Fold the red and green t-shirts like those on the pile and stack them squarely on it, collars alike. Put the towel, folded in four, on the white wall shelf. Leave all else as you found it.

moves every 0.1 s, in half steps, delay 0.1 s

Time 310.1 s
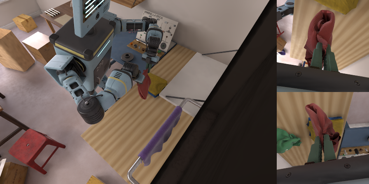C554 R492701417518593533412500548007e442646333 L506704443481593467587501451005e515670537

R508500551501502504500 L511502548503504506500
R506500550501500504500 L508502548503504506500
R504502547504500504500 L505502545503506506500
R502502545504502504500 L505502545504506504500
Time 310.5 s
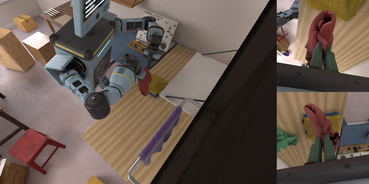C554 R493701426516593534413497549007e449645339 L508705452477592470586504448005e513670544

R502502545504502504500 L504504544504504504500
R501502547 L504504544503504503500
R499504545501502504500e526494533 L501504544503506506500
R499504545503502506500e525494531 L500504542503506506500
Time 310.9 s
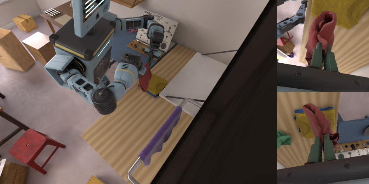C554 R493702436513592536414493550007e456646346 L509705462474592473583507445005e510670551

R498504544504500504500 L500504542504504504500
R497504542504500504500 L498506544504504504500
R494502542504500504500 L497504542503506506500
R492504544504502504500 L494506540503506506500
